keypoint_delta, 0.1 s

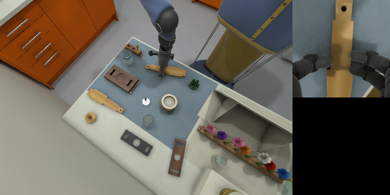R 70 765 451, 0 100 -1, 22 1 97, 33, tips 0 -29 159, 15 26 160, -15 27 160. Base. Camera 782, -4 94 33, 100 4 0

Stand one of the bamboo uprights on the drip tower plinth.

R500489500503501514497501485t500510496i500492497m500492497 B500500500
